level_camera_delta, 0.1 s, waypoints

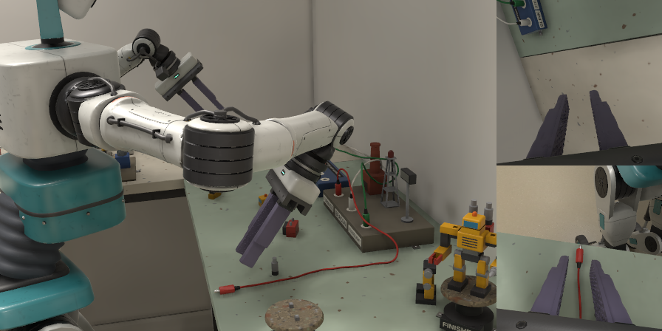R -28 477 966, -57 82 -10, -18 0 98, 31. L -109 394 1641, 61 77 17, -78 63 -5, 31. Base. Camera 1348, -2 31 95, 100 5 0

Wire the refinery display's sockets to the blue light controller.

R496506500500500500495 L499499499 B501500500
